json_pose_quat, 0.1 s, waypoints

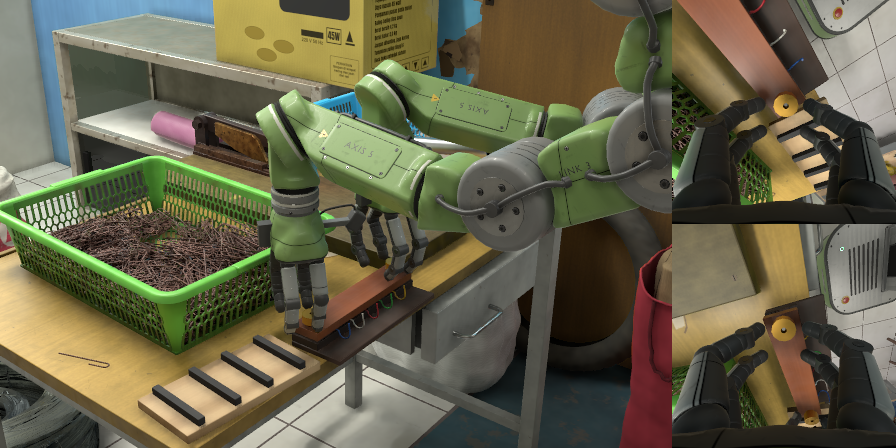R 477 -27 55, 0 0 -100, -96 29 0, 40, tips 19 -28 147, 18 28 146, -18 28 146, -18 -28 147. L 492 163 54, 0 0 -100, -77 64 0, 41, tips 18 29 147, 18 -29 147, -18 -29 146, -18 28 146. Base. Camera -127 933 621, 54 -74 -41, -81 -58 -1
{"right": {"position": [0.477, -0.027, 0.055], "rotation": [0.002, 0.598, -0.802, -0.001], "gripper": 0.040, "thumb": [0.019, -0.028, 0.147], "index": [0.018, 0.028, 0.146], "middle": [-0.018, 0.028, 0.146], "ring": [-0.018, -0.028, 0.147]}, "left": {"position": [0.492, 0.163, 0.054], "rotation": [0.001, 0.427, -0.904, 0.002], "gripper": 0.041, "thumb": [0.018, 0.029, 0.147], "index": [0.018, -0.029, 0.147], "middle": [-0.018, -0.029, 0.146], "ring": [-0.018, 0.028, 0.146]}, "base": [0.000, 0.000, 0.000]}

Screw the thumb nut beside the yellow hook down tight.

{"right": {"position": [0.473, -0.026, 0.055], "rotation": [-0.001, 0.712, -0.702, 0.000], "gripper": 0.041, "index": [0.018, 0.029, 0.146], "middle": [-0.018, 0.027, 0.146]}, "left": {"position": [0.488, 0.166, 0.054], "rotation": [0.001, 0.558, -0.830, 0.002], "middle": [-0.018, -0.029, 0.147], "ring": [-0.018, 0.029, 0.147]}}
